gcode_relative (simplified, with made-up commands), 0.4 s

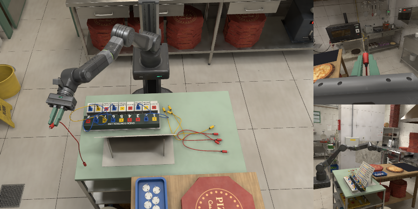R 866 -397 558, 96 -23 -14, -23 -97 -1, 13. Base. Camera 1490 17 1536, -58 1 -81, 3 100 -1

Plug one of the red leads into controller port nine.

G91 G1 X-3.2 Y-4.4 Z-21.4 A0.8 B2.0 C-0.4 S0.0
